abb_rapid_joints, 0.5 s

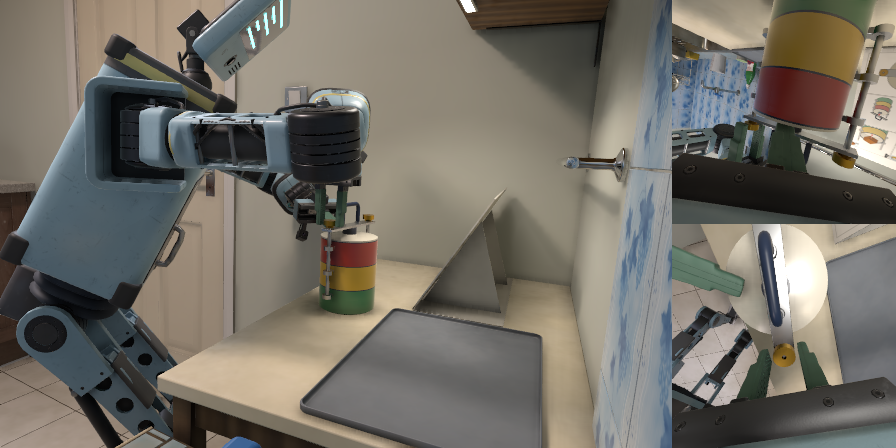R joints 115 46 -77 127 97 -101 -147, 391 -179 205, -1 -1 -100, 75 -67 0, 34. L joints 94 34 -89 121 -151 16 -141, 421 -86 177, 22 -95 -23, 97 23 0, 0. Torso joints 404. Base. Camera 192 -1082 346, 23 96 -16, 97 -22 4
T_ROB_R: MoveAbsJ [115.4,46.1,-76.9,126.6,96.6,-100.6,-147.2], vmax, fine, tool0;
T_ROB_R: g_MoveTo 34.4;
T_ROB_L: MoveAbsJ [93.6,34.5,-89.4,121.4,-151.1,16.1,-140.9], vmax, fine, tool0;
T_ROB_L: g_MoveTo 0.0;
Set_torso [403.5];
Set_base [0.0,0.0,0.0];

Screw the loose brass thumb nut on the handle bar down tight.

T_ROB_R: MoveAbsJ [115.5,46.0,-77.0,126.3,96.6,-100.5,-126.0], vmax, fine, tool0;
T_ROB_R: g_MoveTo 16.4;
T_ROB_L: MoveAbsJ [94.0,34.2,-90.4,120.8,-150.5,16.8,-140.9], vmax, fine, tool0;
Set_base [0.0,0.1,0.0];
